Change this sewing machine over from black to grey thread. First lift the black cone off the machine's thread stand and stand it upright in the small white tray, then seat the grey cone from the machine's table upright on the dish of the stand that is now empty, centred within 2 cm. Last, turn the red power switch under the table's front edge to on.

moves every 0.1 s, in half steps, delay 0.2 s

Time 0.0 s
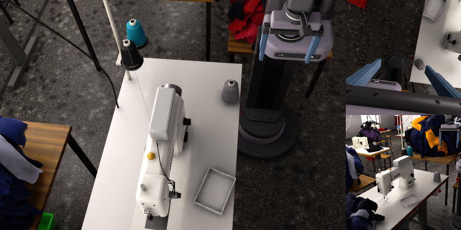C558 R572711429499600500401499515128e596667496

hold
R488502504498506500500
R471506511494514501495
R450510518490522504500
R435512525487528506497
R426514528487532508500
R422514529487534508497
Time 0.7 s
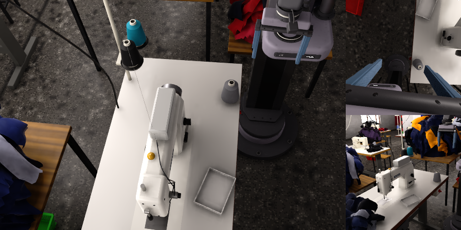C558 R562713432497600494405499530120e597666502

R421514527487534508500
R420514529487534510497
R418514532488534512500
R418514532488534512497
R416514532490532512500
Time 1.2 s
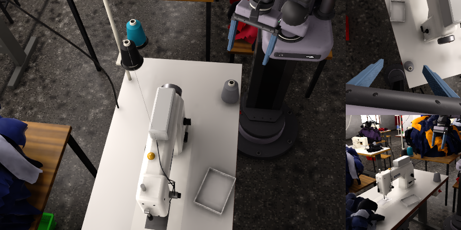C558 R541717441485598484419497559114e599665509

R412516532490532514496
R410516535490534514500
R409514537490534514496
R405516538490532516500
R403518540491532518497
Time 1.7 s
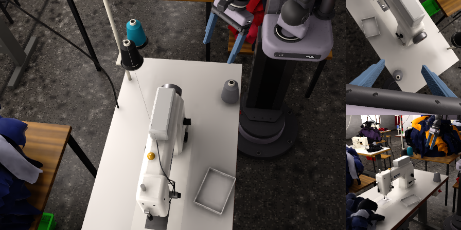C558 R514721451467593482444497583103e598665510

R401516540491532518500
R398516543491532520496
R394516546493530519500
R394516546493530519496
R394516546493528521500
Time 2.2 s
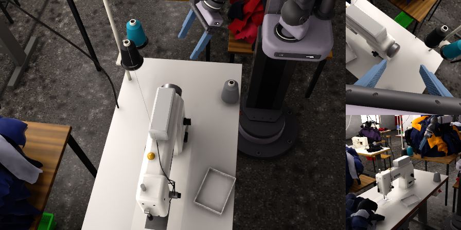C558 R490726462450585486468497595096e593666508

R396516545493528521496
R398514545495526521500
R398514543495524521500
R411512537497520519500
R436510529498514514500
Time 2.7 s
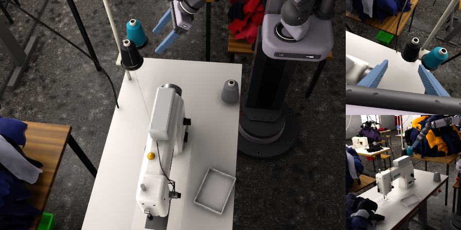C558 R462730474433574496493499600088e580669505

R464504516500508510500
R487500506501504504497
R496498501500502502497
hold
hold
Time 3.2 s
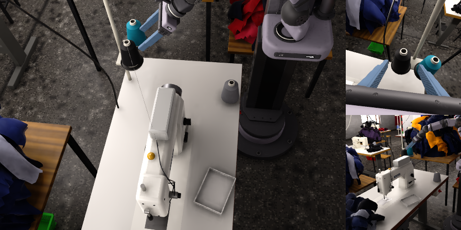C558 R452731479428569500500500600085e575671504

hold
R484510499
R463524496
R442540495
R434548494500498500500
R443546497
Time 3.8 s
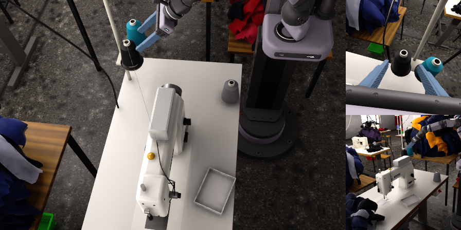C558 R447735478428569500500500600085e568675502

R455538499
R467530499
R476522500
R486512500
hold
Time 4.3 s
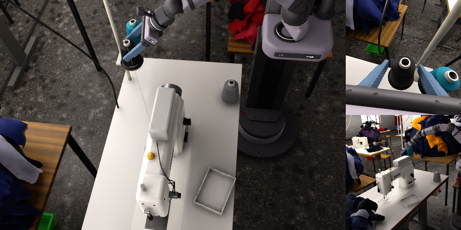C558 R434746477428570500499500600085e557682500

hold
R502500500500500500460
R500500500500500500460
R500500498500500500460
R500500498500500500490
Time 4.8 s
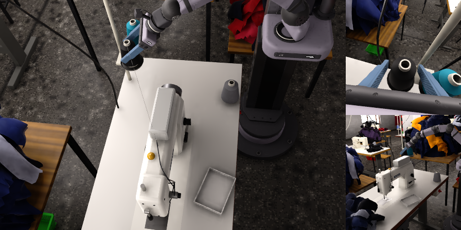C558 R433746478428569500499500600066e556683499

R500500498500500500490
R500500500500500500490
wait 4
R506476497
R519456491500496500500
R548450474498490500500
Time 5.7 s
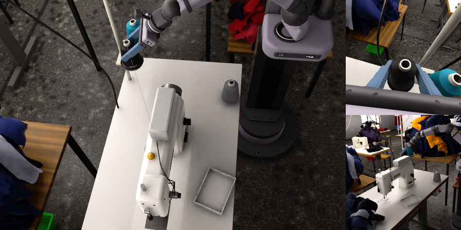C558 R433746477428570500500499600065e557682499

R577462461500486500500
R592470453500482500500
R593476448500480500500
R593480447500480498500
R592484443500478498500
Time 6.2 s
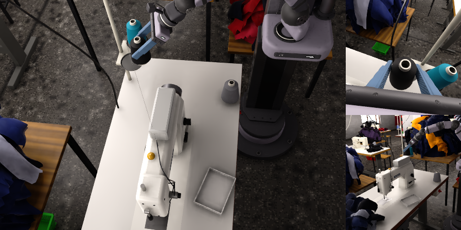C558 R450736468428569491488500599065e574672502

R591486439500476498500
R591488437500476500500
R588494433500474500500
R586498429500472498500
R583504426500472498500
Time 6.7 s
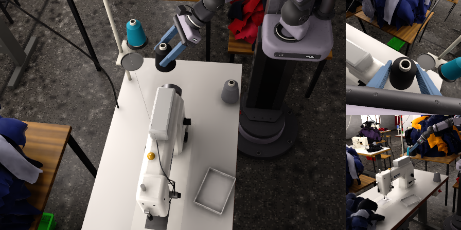C558 R475732452431569477467500595065e590666506

R578510420500472498500
R571520416500472500500
R563530413500472500500
R550540411500472498500
R538550409500476498500
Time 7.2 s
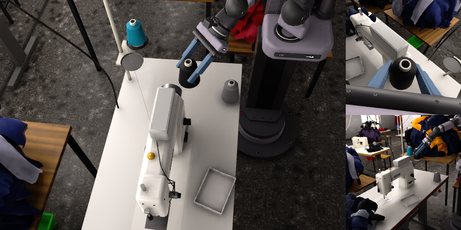C558 R496735431440569460444499583065e595666506

R526556409500478500500
R522560411498480500500
R522562413498482500500
R523562415500484500500
R523564415500484500500
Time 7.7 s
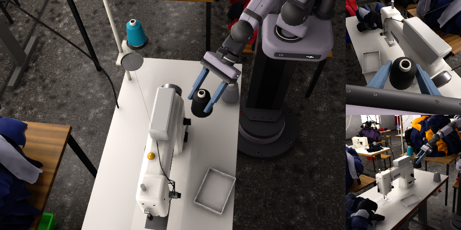C558 R505749407450570449428500570065e586669494

R523564417498484500500
R525564417498486500500
R527564419500486500500
R527564419500486500500
R526564421498488500500
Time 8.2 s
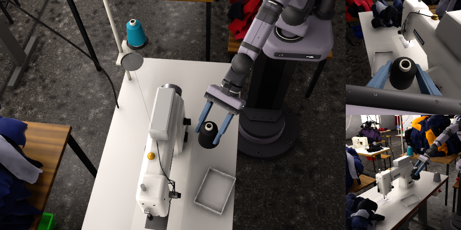C558 R511767384458570442419500559065e578679477

R528564421498488500500
R526562425500488500500
R521548442500492500500
R516532461498494500500
R507514481
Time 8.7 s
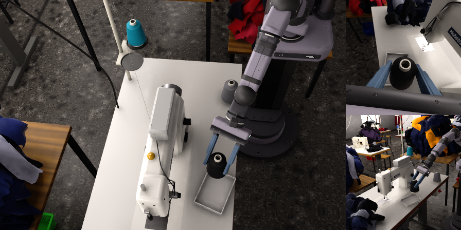C558 R518784363464570438413500549065e574693462

hold
hold
hold
hold
R492506485
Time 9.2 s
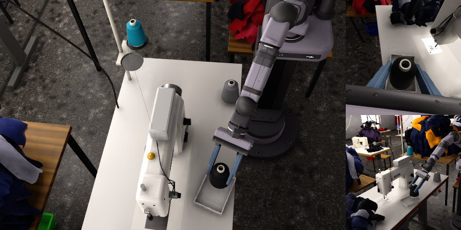C558 R519787360465569437412500548065e574695461

R483516468
R480530465
R481536471500500500500
R489528484
R497520494
R500508500
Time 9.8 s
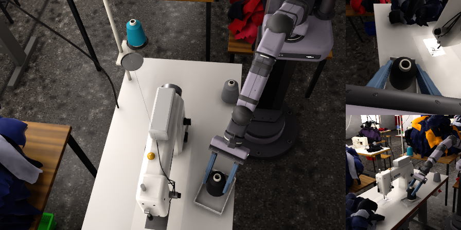C558 R515794353465570437412500548065e571706455

hold
hold
R500502502500500500517
hold
hold
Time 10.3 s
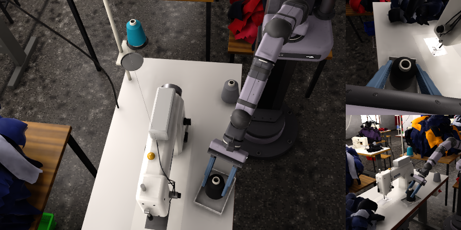C558 R515796352465569437412500548073e571706455

hold
R505490507
R512474522
R523456539
R529440556
R533436568504500497500
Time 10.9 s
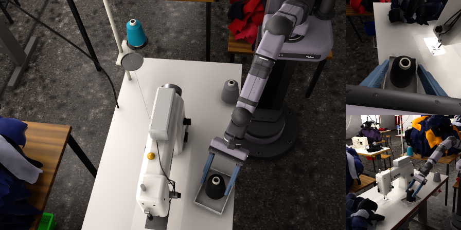C558 R517792356465569437412500548082e572699458

R533440578508500497500
R530450586511498494500
R527460593513498492500
R524468597513494492503
R520474600513490494500
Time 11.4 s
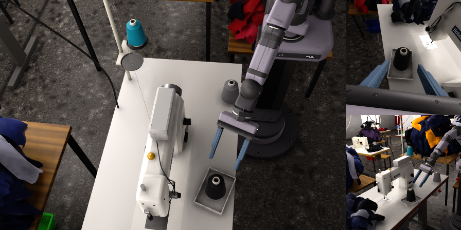C558 R525777376467573440412500548082e580680475

R517480603513486494500
R515486605513484494500
R511490606511482494503
R507494604510480496500
R502500603508476497500
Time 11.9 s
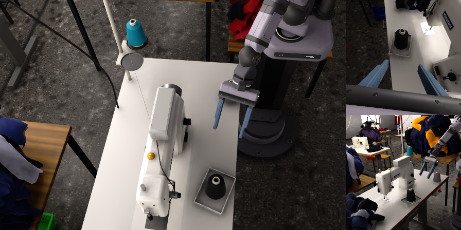C558 R530771403477581446407500538089e586670493

R501504605506474497500
R499508606506474499503
R500510603506476499500
R502514603504476499500
R505516605502478500500
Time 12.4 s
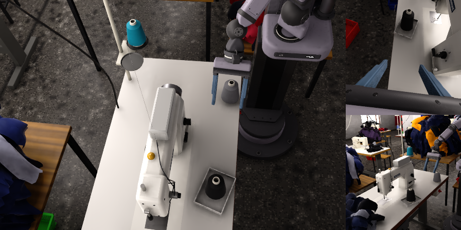C558 R531771434492584447401500515091e590667505

R507516604500480500500
R511518604500482500500
R514522601500486500504
R518524596498488500500
R517522582496490501500
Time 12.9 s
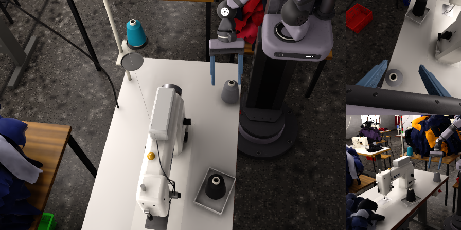C558 R534775459501584446400500499093e590666511

R514518563498494500500
R508512537500496500500
R505504515
hold
R498500500
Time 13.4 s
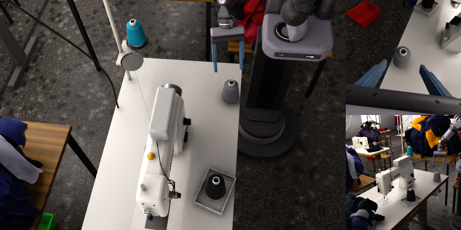C558 R538780476504583444400500492095e589666514

hold
R501510494
R505524479
R508540460
R509556446
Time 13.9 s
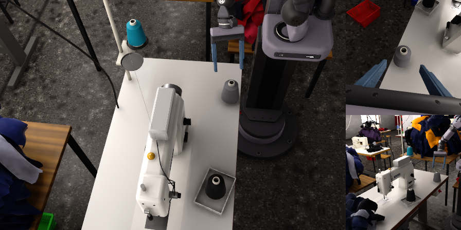C558 R538782474504583444400500492095e587667513

R509558444500502500492
R506548450
R502536463498500500497
R501528471
R501518482
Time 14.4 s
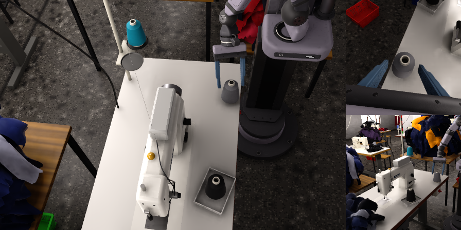C558 R540795461505583444400500492084e575671508

R501508492
hold
hold
R500498500500500500460
R500500498500500500460
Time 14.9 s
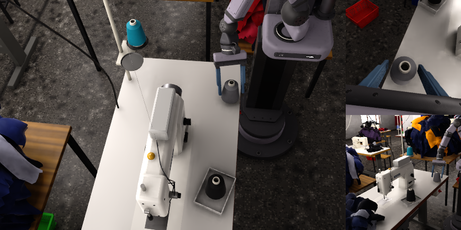C558 R540798459504583444400500492084e573672507

R500500498500500500460
R500500498500500500490
R500500500500500500490
R500500500500500500490
hold
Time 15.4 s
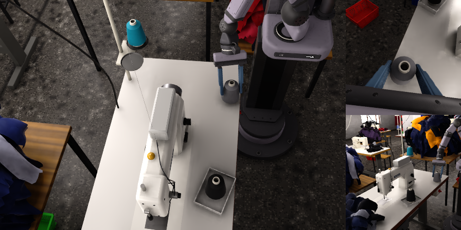C558 R540798458505583444400500492068e573672507

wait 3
R490478502500504500500
R478456502500510500500
R452446504500520500500
R428448506500530500500
R414450506500534500500
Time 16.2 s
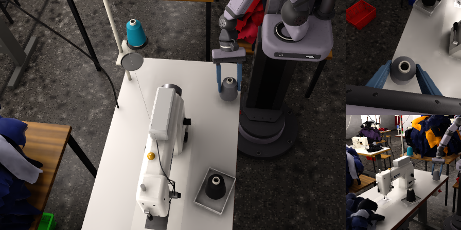C558 R535790459500583444400500500068e578669508

R412450506500536500500
R412448508500536500500
R411446510500536500500
R409444513500536500500
R409442515500536500500
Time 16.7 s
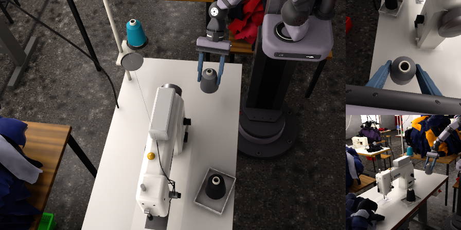C558 R511776461482583447406500533068e581668509

R411442516500536500500
R412440518500536500500
R412438518500538500500
R414438520500538500500
R416440522500536502500
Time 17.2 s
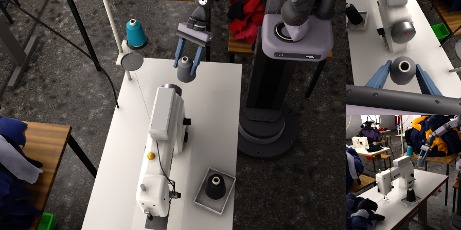C558 R486760466466583456422500562068e579669509

R418442521500536502500
R424448520500536500500
R426454520500538500500
R430462519498538500500
R434468519498536502500
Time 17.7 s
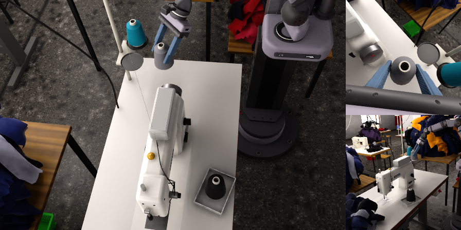C558 R465746471453583471447500585068e572672507

R440474518500536502500
R444480517500536500500
R448486515500536500500
R454492514500534500500
R465494510500526502500
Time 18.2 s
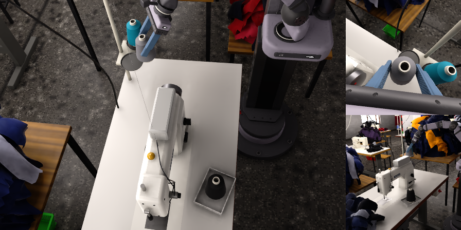C558 R448739476446583488478500598068e561679503

R477498508500518502500
R490498504498510500500
hold
hold
R500500500
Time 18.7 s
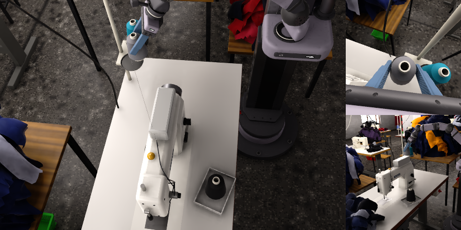C558 R443739478444583496493500600068e556683501

R496502501
R482510499
R467518497
R461530496
R467536497
R482530499500500502500
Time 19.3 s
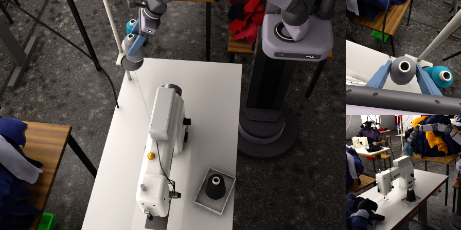C558 R438742477445583496493500600068e550689500

R494520501
hold
hold
hold
R500504500500500498514
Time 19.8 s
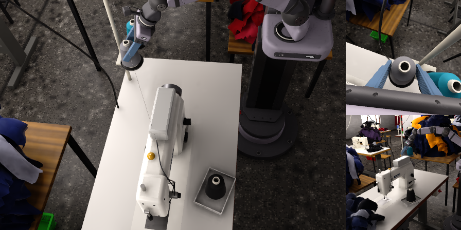C558 R434747477444583496493500600068e548690500

hold
hold
hold
R514498502
R539494504
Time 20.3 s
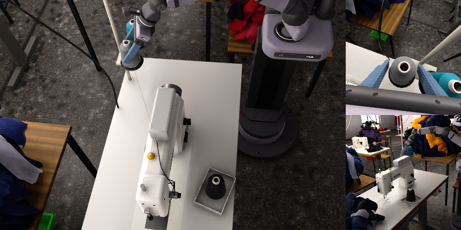C558 R434748477444583496493500600082e548691499

R565492504500500502500
R586494504500498502500
R589512500501492504497
R577540490500482510500
R564566482498476512495
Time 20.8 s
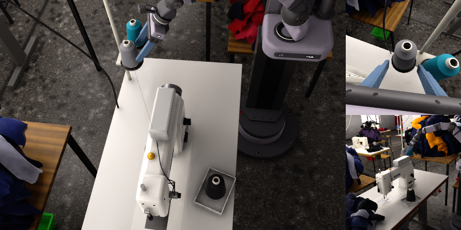C558 R452747478442581494490500599079e565676503

R557580475498474514500
R554582471499476516496
R560580470499480516500
R568572467499484516496
R573566464501486516500
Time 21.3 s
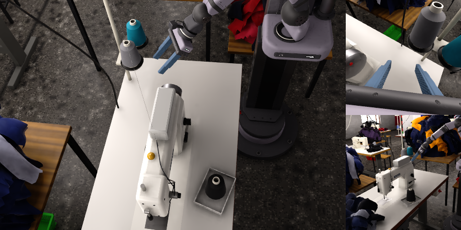C558 R468767471434572479469498595070e575671504

R579558461503490516496
R581552461505494515500
R583544462507502515496
R587540464508508513500
R589534463510508513496
